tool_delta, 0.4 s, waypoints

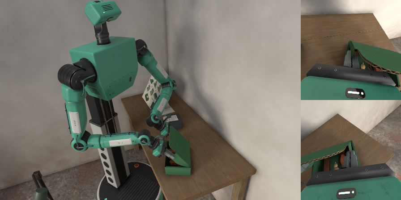R 53 870 830, 74 66 -13, -23 7 -97, 2. L 100 896 1028, 74 67 -9, -9 -4 -100, 2. Base. Camera 1016, -5 50 87, 100 9 0

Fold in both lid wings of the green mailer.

R500500500500500500498 L500500500499500499513 B500500500
